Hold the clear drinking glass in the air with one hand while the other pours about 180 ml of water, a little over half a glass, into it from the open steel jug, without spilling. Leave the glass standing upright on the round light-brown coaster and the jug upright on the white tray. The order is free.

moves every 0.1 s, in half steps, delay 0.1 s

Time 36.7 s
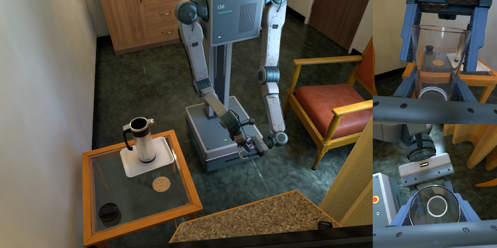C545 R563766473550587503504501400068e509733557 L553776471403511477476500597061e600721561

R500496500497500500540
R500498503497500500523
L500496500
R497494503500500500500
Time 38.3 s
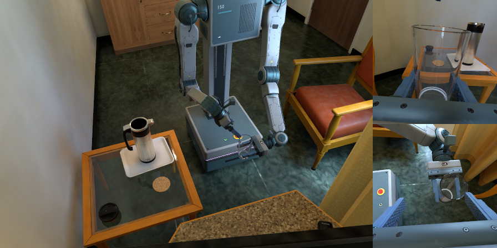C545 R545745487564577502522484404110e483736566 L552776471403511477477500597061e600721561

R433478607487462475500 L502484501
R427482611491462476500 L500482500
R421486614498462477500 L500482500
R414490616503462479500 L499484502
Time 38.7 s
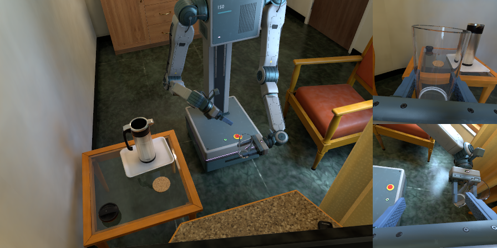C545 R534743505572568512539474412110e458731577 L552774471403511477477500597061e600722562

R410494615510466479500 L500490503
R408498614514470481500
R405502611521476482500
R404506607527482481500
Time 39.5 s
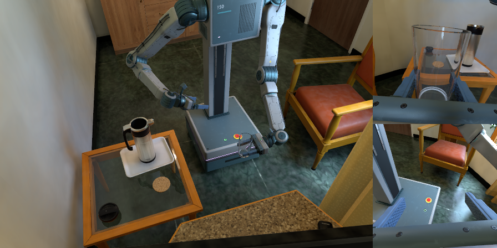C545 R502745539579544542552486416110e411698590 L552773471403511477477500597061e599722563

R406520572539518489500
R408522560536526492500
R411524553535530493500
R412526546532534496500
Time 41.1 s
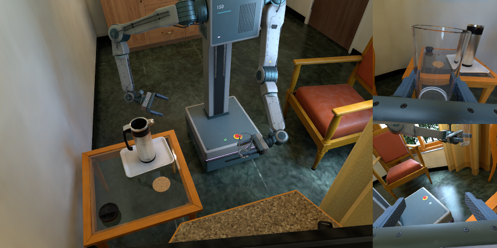C545 R449766553592531475467522408110e397667605 L552773471403511477477500597061e599722563

R435534475494548510500
R436534470492546509500
R435534467491546511500
R437534463491546511500
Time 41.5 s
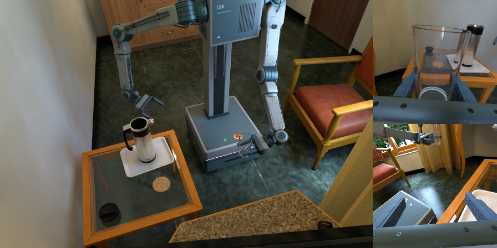C545 R438772548580534451444516419110e400670610 L552773471403511477477500597061e599722563

R436534460489548509500
R448526465491540508500
R467516477
hold
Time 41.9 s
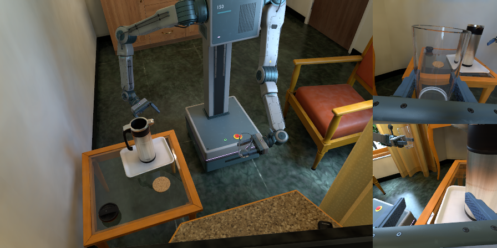C545 R429777542565534433426510433110e403675614 L552773471403511477477500597061e599722563

hold
R500498500500502500500
hold
R498498499500504500500
R482508484496514502500
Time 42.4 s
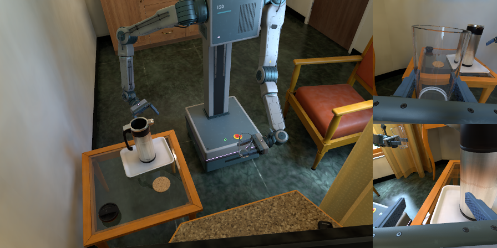C545 R428777541564534431425510435110e404675614 L552773471403511477477500597061e599722563

R462518467492528503500
R447528451488540505500
R441530446488544505500
R444528446489542506500
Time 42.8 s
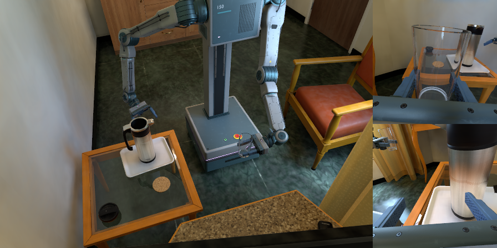C545 R422781536552532421416506447110e408682615 L552773471403511477477500597061e599722563

R450524451490538505500
R462520461492530503500
R473514473495522503500
hold
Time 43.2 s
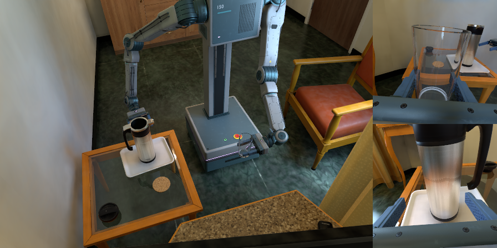C545 R415785528535528410407501464110e412689614 L552773471403511477477500597061e599722563

R494500495499506502500
R498498499
hold
hold
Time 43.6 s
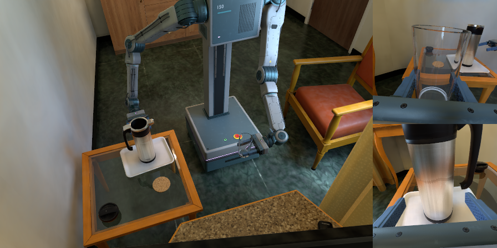C545 R413786526531528409405500468110e412690614 L552773471403511477477500597061e599722563

hold
R502498494
R506500484
R511504470
R515508455
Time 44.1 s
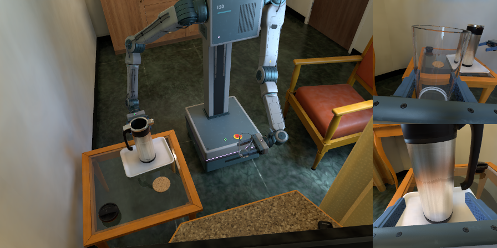C545 R414787524531528409405500468110e413691613 L552773471403511477477500597061e599722563

R522512442
R524512433
R525510429500502500500
R524506430
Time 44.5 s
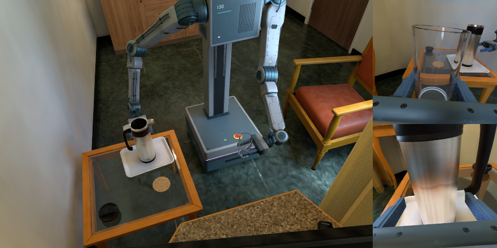C545 R418789514531528409405500468110e415696609 L552773471403511477477500597061e599722563

R521506439
R519504448
R516502458
R513500467
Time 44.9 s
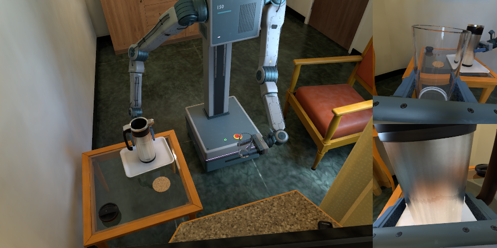C545 R421790504530528409405500469110e417700605 L552773471403511477477500597061e599722563

R508500478
R506498484
hold
hold
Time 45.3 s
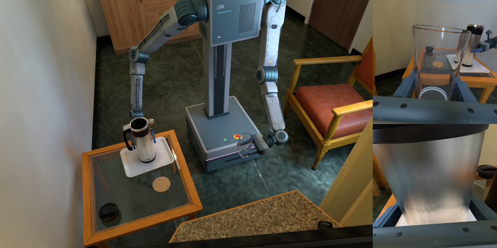C545 R422791501530528409405500469110e418702603 L552773471403511477477500597061e599722563

hold
hold
R502496501500500500460
R502498501500500500460
R502498501500500500460
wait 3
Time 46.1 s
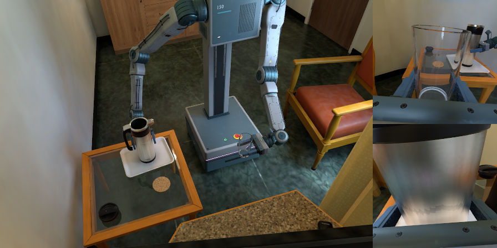C545 R422791501530528409405500469110e418702603 L552773471403511477477500597061e599722563

hold
R502496501499500502460
R502496501499500502490
R502496501499500502490
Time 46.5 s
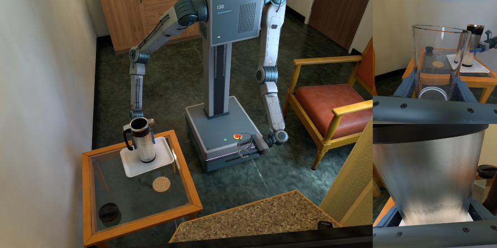C545 R422791501530528409405500469101e418702603 L552773471403511477477500597061e599722563

R502496501499500502490
hold
R502492501
R502488501
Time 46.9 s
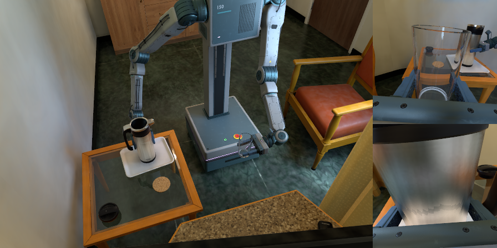C545 R422791501530528409405500469101e418702603 L552773471403511477477500597061e599722563

R506478500499498502500
R511464496499494502500
R525446487497488500500
R544436477497480500500
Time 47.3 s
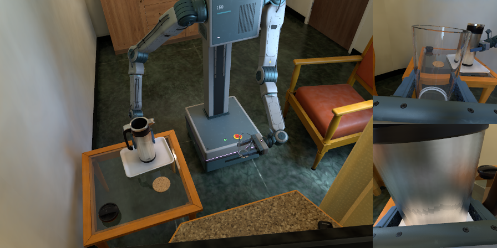C545 R423788500532529410406500467101e415699603 L552773471403511477477500597061e599723563

R563428465497476500500
R580432453497472500500
R594438441497472500500
R602446435496474502500
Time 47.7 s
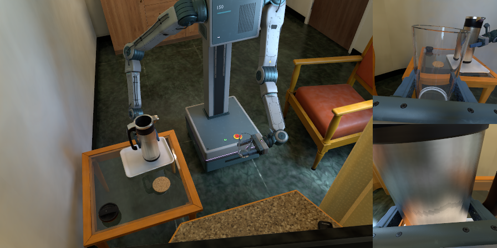C545 R435779493545528415412500453101e411695600 L552773471403511477477500597061e599722563

R605450432495476506500
R607454432493480508500
R609456430491480511500
R609458430488482514500
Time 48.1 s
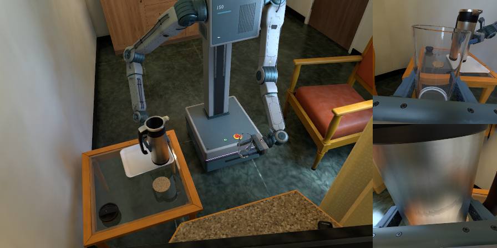C545 R452773481554529421418496442101e413699594 L552773471403511477477500597061e599723563

R607458429487482515500
R607460429484484515500
R610462429483484517500
R610462429483484517500
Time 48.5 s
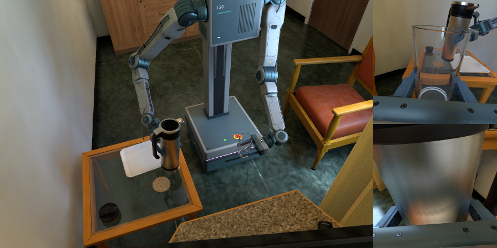C545 R469769469559528425425484435101e421708589 L552773471403511477477500597061e599723563

R610462429483484517500
R610462429483484517500
R610464429481484518500
R612464430480484517500
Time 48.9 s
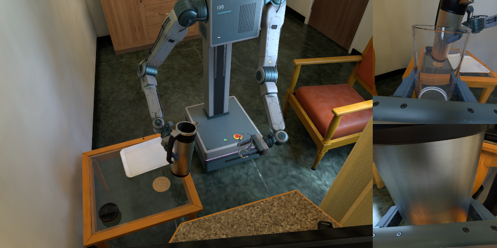C545 R487765458564528428434471431101e433718581 L552773471403511477477500597061e599723563

R612464430480484517500
R613464431480484514500
R615464433480484514500
R616464434478482516500
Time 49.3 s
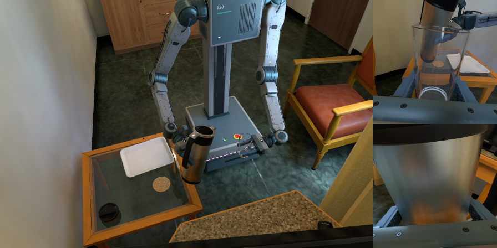C545 R504762446568527431444459428101e448727571 L552773471403511477477500597061e599723563

R616464434476482516500
R616464437476480516500
R616464440473480516500
R615466444470478516500
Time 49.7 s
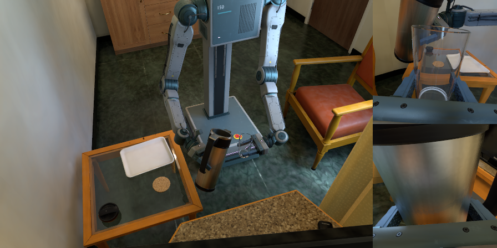C545 R523759435572526436456445429101e464731559 L552773471403511477477500597061e599723563

R612468451467476516500
R605470462464474517500
R592472474464474517500
R576476486467476514500
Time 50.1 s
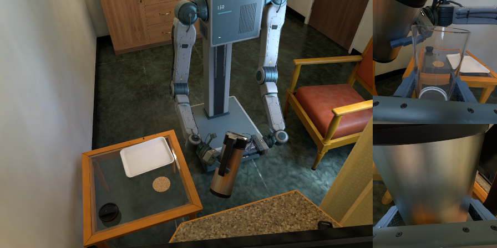C545 R539757428579522442472429435101e478731548 L552773471403511477477500597061e599723563

R555478495472480510500
R540480500478486507500
R524482503485492505500
R513484503
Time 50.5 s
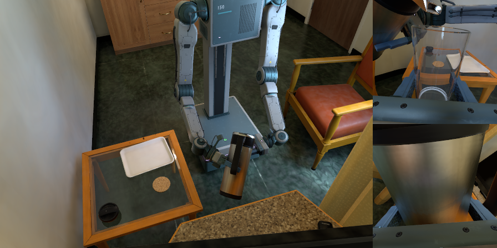C545 R547755427583519447482420443101e483730544 L552773471403511477477500597061e599723563

hold
hold
hold
hold
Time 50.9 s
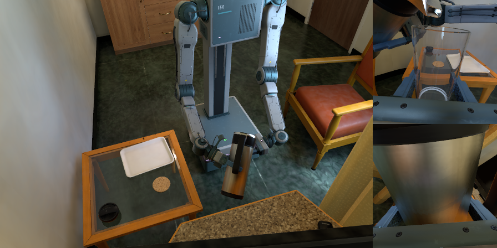C545 R547755427583519448483419443101e483730544 L552773471403511477477500597061e599723563

hold
R502484504
R503484505
hold
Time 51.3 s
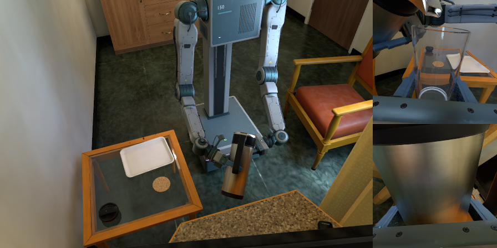C545 R547755427583519448483419443101e483730544 L552773471403511477477500597061e599723563

R500486506
hold
hold
hold
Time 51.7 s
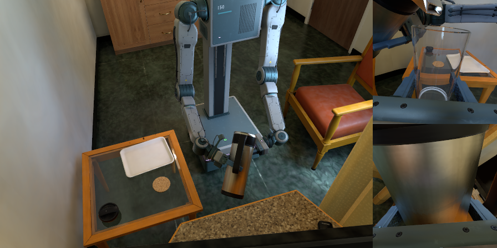C545 R547755427583519448483419443101e483730544 L552773471403511477477500597061e599723563

hold
hold
hold
hold
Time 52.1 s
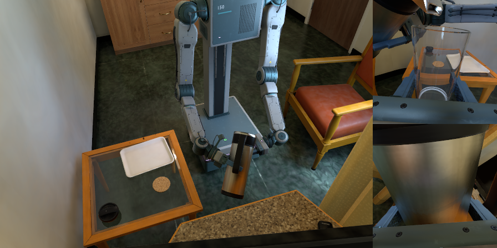C545 R547755427583519448483419443101e483730544 L552773471403511477477500597061e599723563

hold
R500476503489500504500
R500466503482500505500
R500454503475500507500
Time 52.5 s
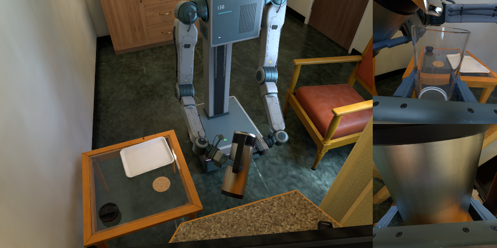C545 R547753427583519447484417446101e483730545 L552773471403511477477500597061e599723563

R500452503475500507500
R500450503475500507500
R500452503475500507500
R502460504481498507500
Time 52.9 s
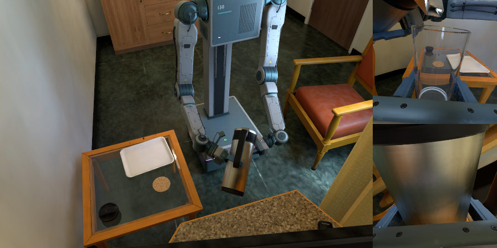C545 R547747427582515445488410458101e482730546 L552773471403511477477500597061e599723563

R502470504486498504500
R500478506
R500480506493500502500
R500480506
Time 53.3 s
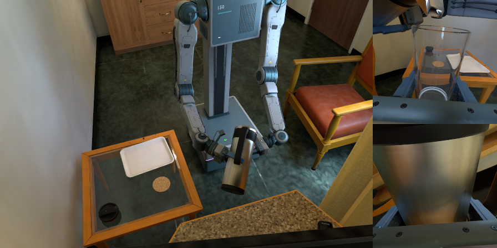C545 R547745427582514445490408463101e482730546 L552773471403511477477500597061e599723563

R500480506493500502500
R502480504
R502482504493500502500
R502482504
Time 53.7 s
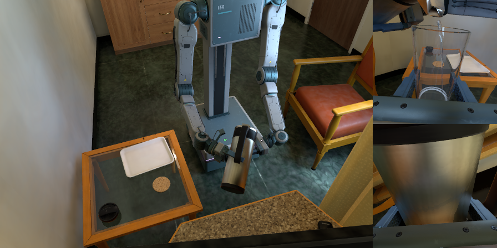C545 R547744427582513444491407465101e482731547 L552773471403511477477500597061e599723563

R500482506494500500500
R500482506494500500500
R500482506494500500500
R502482504493500502500
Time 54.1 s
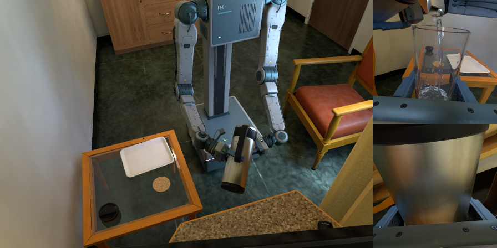C545 R547743427582513444492406467101e482731547 L552773471403511477477500597061e599723563

R502482504
R502482504494500500500
R500482506494500500500
R500484506
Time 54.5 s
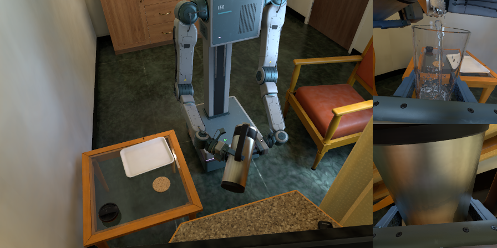C545 R548742427582512444493405469101e482731547 L552773471403511477477500597061e599723563

R500484506494500500500
R502484504
R502484504494500500500
hold
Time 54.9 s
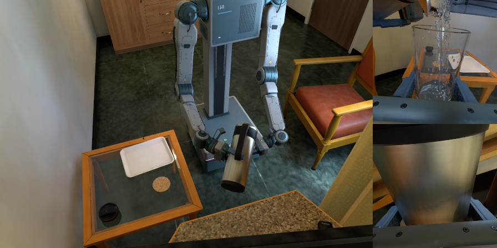C545 R548741428582512443493405471101e482731547 L552773471403511477477500597061e599723563

hold
hold
hold
R500488506
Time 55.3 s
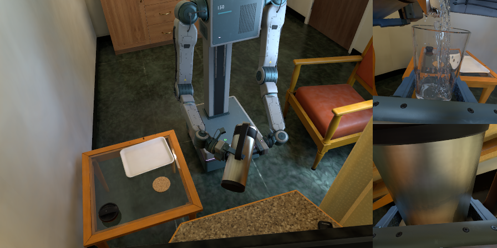C545 R548741428582511443493404471101e482731547 L552773471403511477477500597061e599723563

hold
hold
hold
hold
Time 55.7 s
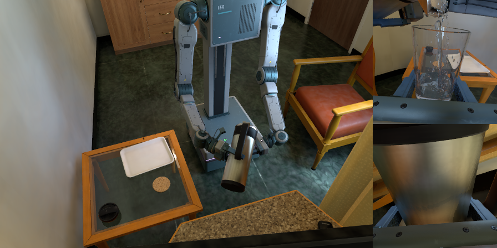C545 R548741428582511443493404471101e482731547 L552773471403511477477500597061e599723563

hold
hold
hold
hold
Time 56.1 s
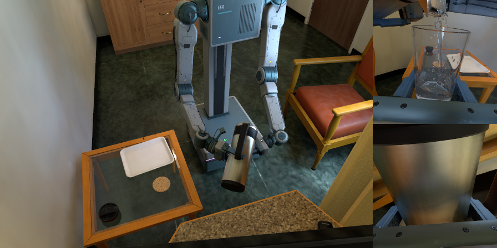C545 R548741428582511443493404471101e482731547 L552773471403511477477500597061e599723563

hold
R502486504
R502484504497500500500
hold
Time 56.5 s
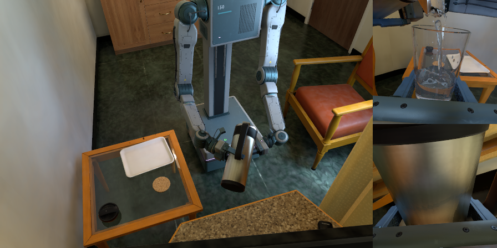C545 R548741428582511443493404471101e482731547 L552773471403511477477500597061e599723563

hold
hold
R500488506497500500500
hold
